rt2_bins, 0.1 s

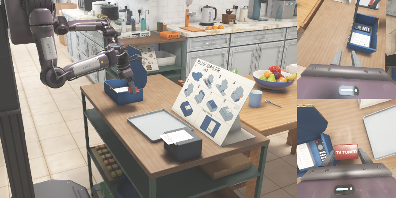R 494 -181 974, 30 -5 -95, -18 -98 0, 74. L 580 201 1020, 12 -65 -75, -98 -19 0, 30. Base. Camera -98 -1612 1545, 40 84 -38, 90 -43 -1

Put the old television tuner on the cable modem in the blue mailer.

0 129 147 128 128 128 133 97 128 128 128 128 128 128 184 128 128 128
